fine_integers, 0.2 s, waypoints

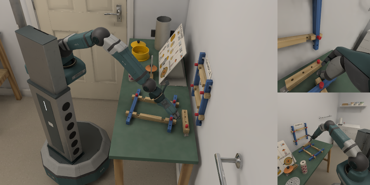R 168 -754 90, 47 -28 -84, -51 -86 0, 11, tips 15 29 124, 15 65 126, 6 45 72. Base. Camera -767 -1140 1095, 62 43 -65, 59 -81 2
16844,-75380,8962,27732,-7568,8283,1130,1504,2869,12439,1495,6526,12557,585,4472,7209,0,0,0

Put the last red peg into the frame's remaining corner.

16941,-79677,8462,28338,-7084,7602,1156,1526,2889,12445,1567,6545,12564,601,4475,7289,2,0,-3
